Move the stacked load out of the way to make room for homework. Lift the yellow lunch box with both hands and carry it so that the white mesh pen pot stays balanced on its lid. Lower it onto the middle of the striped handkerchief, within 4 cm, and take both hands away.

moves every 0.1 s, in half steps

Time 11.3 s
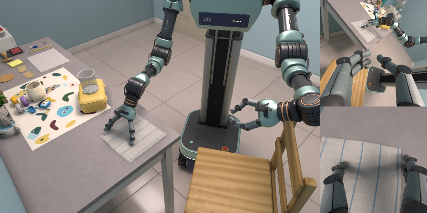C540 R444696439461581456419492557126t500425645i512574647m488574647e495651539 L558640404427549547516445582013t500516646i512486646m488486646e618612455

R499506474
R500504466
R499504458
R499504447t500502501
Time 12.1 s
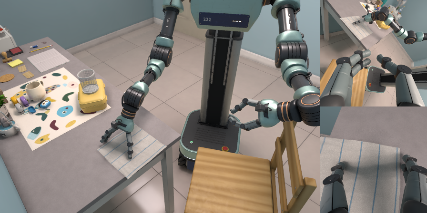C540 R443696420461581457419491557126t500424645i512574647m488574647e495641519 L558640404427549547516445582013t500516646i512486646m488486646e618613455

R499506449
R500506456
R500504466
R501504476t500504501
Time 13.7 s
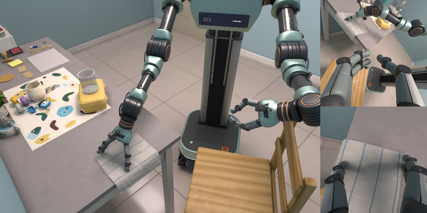C540 R443696406460581457419491557126t500426646i512574647m488574647e493625503 L558640404427549547516445582013t500516646i512486646m488486646e618613455

R501498504500500500500
R501496508502500502500
R498488512504502503500
R498474516
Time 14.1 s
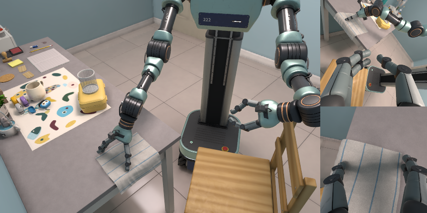C540 R443696407460581458419490557126t500426646i512574647m488574647e494627504 L558640404427549547516445582013t500516646i512486646m488486646e618613455

R495456524t500499500
R491444535500500502500
R488438545
R485436556499498504500
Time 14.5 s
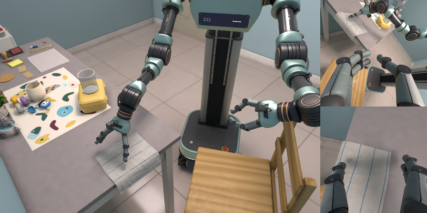C540 R441686413459581458419489558126t500425646i512574647m488574647e494635512 L558640404427549547516445582013t500516646i512486646m488486646e618613455

R481438566499498506500
R480442576497498506500
R475446585497498506500
R474456591497496506500
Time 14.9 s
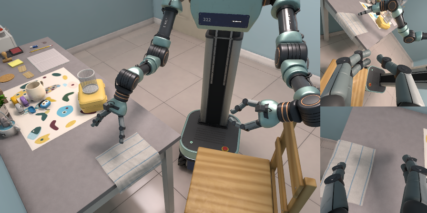C540 R438675425457579456419487557126t500425646i512574647m488574647e490644526 L558640404427549547516444582013t500516646i512486646m488486646e618613455

R472464593497498506500
R471470595497498506500
R471476597497498508500
R471484601497496508500
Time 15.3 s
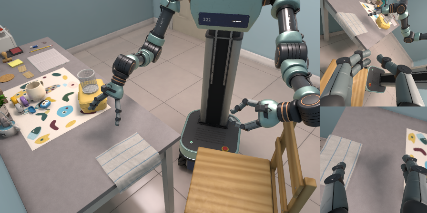C540 R432668444455576454418485555126t500425646i512574647m488574647e480647547 L558640404427549547516445582013t500516646i512486646m488486646e618613455

R471492601497498506500
R471498601497498506500
R471506597497498506500
R471514597497498504500
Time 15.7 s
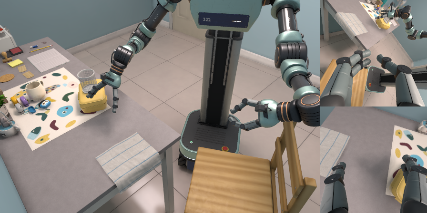C540 R425668467452573451418482554126t500425646i512574647m488574647e465638573 L558640404427549547516445582013t500516646i512486646m488486646e618613455

R477518586498498502500
R483518568500498502500
R488514545
R492508527
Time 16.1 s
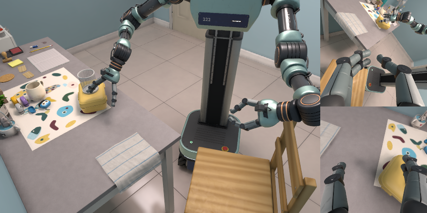C540 R421672481452572450417481553126t500425646i512574647m488574647e454620589 L558640404427549547516445582013t500516646i512486646m488486646e618613455

R498504514
R501500508
hold
hold
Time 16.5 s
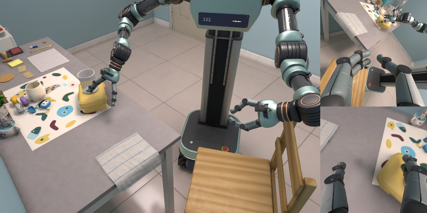C540 R420673482452572450417481553126t500425646i512574647m488574647e452617590 L558640404427549547516445582013t500516646i512486646m488486646e618612455

hold
hold
hold
R502496502
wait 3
R504504503
R504514503498500502500
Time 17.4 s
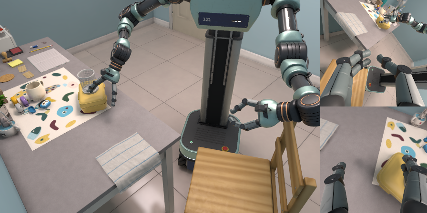C540 R421673483452572450417481553126t500425646i512574647m488574647e453617590 L558640404427549547516445582013t500516646i512486646m488486646e618613455

R503528504
R503538504497500504500
R504534503
R504524503
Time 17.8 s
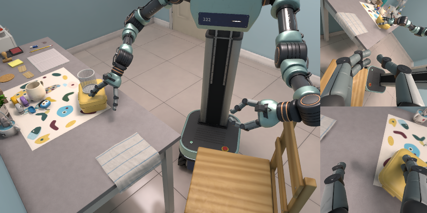C540 R421680483450570449418481553126t500425646i512574647m488574647e459626591 L558640404427549547516445582013t500516646i512486646m488486646e618613455

R502514502
R502508502
R502504502
hold
